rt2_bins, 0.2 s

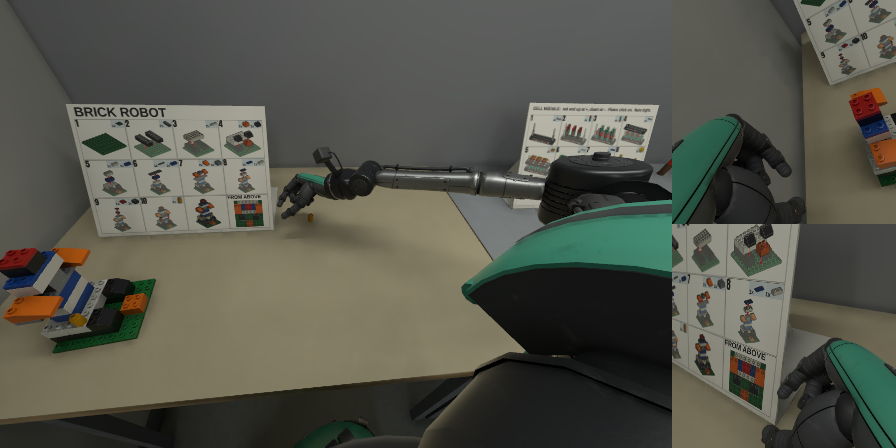R 557 -225 84, 16 71 -68, 98 -21 1, 16, tips 15 25 125, 15 68 126, 6 44 74, -10 40 66, -22 39 59. L 491 308 244, -1 -1 -100, -100 9 1, 11, tips 15 -28 124, 15 -66 125, 6 -43 74, -10 -40 66, -21 -39 60. Base. Head -34 40. Camera 107 -48 490, 57 -43 -69, -56 -82 5

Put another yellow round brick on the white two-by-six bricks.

0 132 99 126 125 130 138 213 128 128 128 128 128 128 128 128 128 128 128 128 128 128 128 128 128 128 128 128 128 227 128 128 128 128 128 128 128 128 128 128 128 128 128 128 128 128 128 128 128 128
